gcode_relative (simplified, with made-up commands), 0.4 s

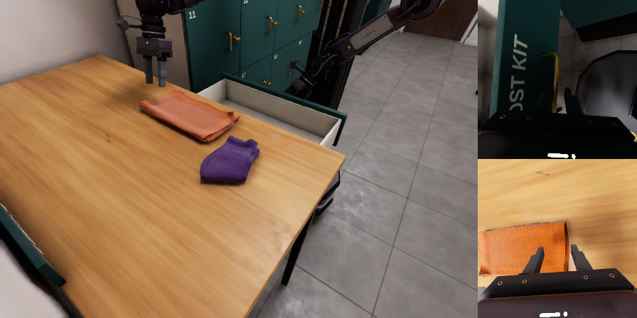R 613 -194 877, 27 17 -95, 13 -98 -14, 54. L 165 -9 685, 54 -27 -80, -84 -12 -53, 28. Base. Camera 941 499 1227, -52 -52 -68, -71 70 2

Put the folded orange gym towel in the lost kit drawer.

T2 G91 G1 X-19.8 Y13.7 Z42.2 A-3.6 B10.7 C2.2 S34.8
